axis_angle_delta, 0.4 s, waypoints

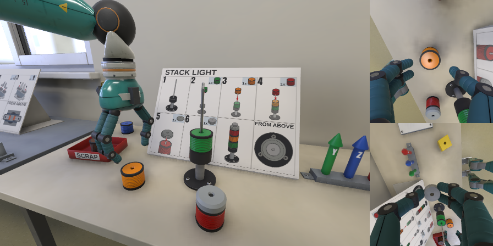R 501 -207 297, 0 0 -100, -99 14 0, 21, tips 0 -20 145, 12 18 146, -12 18 146. L 445 233 96, 0 0 -100, 95 -31 0, 64, tips 0 41 145, 12 -40 146, -12 -40 146. Base. Head 17 19. Camera 189 27 256, 90 28 -32, 29 -96 0

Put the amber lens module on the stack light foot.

right position: 0.0 0.0 0.0; gripper: 0.6; thumb: 0.0 1.2 -0.5; index: 0.0 -0.9 -0.3; middle: 0.0 -1.0 -0.4
left position: -0.2 -0.2 -0.9; rotation: -0.85 0.48 -0.21 0.3; gripper: 6.4; thumb: 0.0 0.0 0.0; index: 0.0 0.0 0.0; middle: 0.0 0.0 0.0
